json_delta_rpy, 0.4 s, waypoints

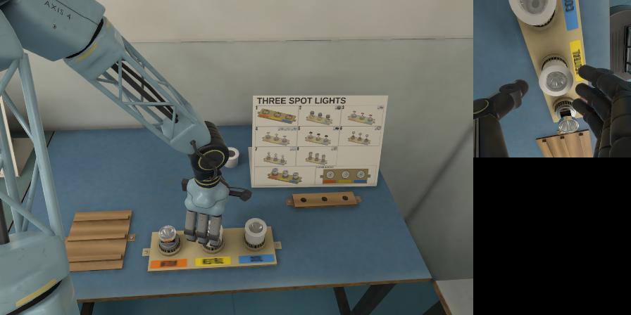R 478 -181 108, -1 0 -100, -95 31 1, 73, tips 0 -49 176, 30 47 178, 0 48 178, -30 46 178. Base. Camera -16 -194 873, 69 -7 -72, -8 -100 2

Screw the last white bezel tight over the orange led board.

{"arm": {"position": {"x": 66.9, "y": -0.1, "z": 13.2}, "rotation": {"roll": 0.5, "pitch": -0.1, "yaw": 34.7}, "thumb": {"thumb_x": 0.0, "thumb_y": -0.7, "thumb_z": 0.0}, "index": {"index_x": 0.0, "index_y": -0.1, "index_z": 0.1}, "middle": {"middle_x": 0.0, "middle_y": -0.4, "middle_z": 0.0}, "ring": {"ring_x": 0.0, "ring_y": -0.2, "ring_z": 0.0}}, "base": {"forward": -0.1, "left": 0.0, "turn_left": 0.0}}
